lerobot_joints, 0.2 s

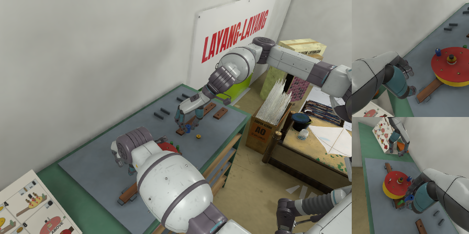R joints 118 29 -89 110 61 -69 57, 698 93 1037, -1 0 -100, 87 49 -1, 14, tips 22 40 153, 34 73 154, 9 75 154. L joints 107 61 -78 88 85 -57 0, 833 374 1002, -1 0 -100, -89 45 1, 34, tips 21 -31 153, 34 -85 154, 9 -86 154. Torso joints 442. Base. Camera 499 808 1677, 27 -73 -63, -92 -39 7
{"right_j1.pos": 117.9, "right_j2.pos": 29.0, "right_j3.pos": -89.0, "right_j4.pos": 110.2, "right_j5.pos": 61.4, "right_j6.pos": -69.3, "right_j7.pos": 57.2, "right_grip.pos": 12, "right_thumb_x.pos": 21.6, "right_thumb_y.pos": 39.7, "right_thumb_z.pos": 152.8, "right_index_x.pos": 33.8, "right_index_y.pos": 72.6, "right_index_z.pos": 154.2, "right_middle_x.pos": 9.2, "right_middle_y.pos": 75.4, "right_middle_z.pos": 154.4, "left_j1.pos": 107.0, "left_j2.pos": 60.8, "left_j3.pos": -78.1, "left_j4.pos": 88.3, "left_j5.pos": 85.2, "left_j6.pos": -56.9, "left_j7.pos": 0.2, "left_grip.pos": 29, "left_thumb_x.pos": 20.9, "left_thumb_y.pos": -31.0, "left_thumb_z.pos": 153.2, "left_index_x.pos": 33.9, "left_index_y.pos": -85.1, "left_index_z.pos": 154.2, "left_middle_x.pos": 9.1, "left_middle_y.pos": -85.6, "left_middle_z.pos": 154.4, "t1.pos": 441.5, "forward.pos": 0.0, "left.pos": 0.0, "turn_left.pos": 0.0}

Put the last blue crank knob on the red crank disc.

{"right_j1.pos": 117.8, "right_j2.pos": 22.3, "right_j3.pos": -89.4, "right_j4.pos": 105.9, "right_j5.pos": 59.3, "right_j6.pos": -71.0, "right_j7.pos": 61.4, "right_grip.pos": 0, "right_thumb_x.pos": 22.6, "right_thumb_y.pos": 46.9, "right_thumb_z.pos": 150.9, "right_index_x.pos": 33.0, "right_index_y.pos": 68.8, "right_index_z.pos": 153.1, "right_middle_x.pos": 8.9, "right_middle_y.pos": 71.5, "right_middle_z.pos": 152.3, "left_j1.pos": 106.9, "left_j2.pos": 60.8, "left_j3.pos": -78.1, "left_j4.pos": 88.3, "left_j5.pos": 85.2, "left_j6.pos": -56.8, "left_j7.pos": 0.2, "left_grip.pos": 28, "left_thumb_x.pos": 21.0, "left_thumb_y.pos": -31.1, "left_thumb_z.pos": 153.2, "left_index_x.pos": 33.8, "left_index_y.pos": -85.1, "left_index_z.pos": 154.2, "left_middle_x.pos": 9.0, "left_middle_y.pos": -86.1, "left_middle_z.pos": 154.3, "t1.pos": 442.1, "forward.pos": 0.1, "left.pos": 0.0, "turn_left.pos": 0.0}
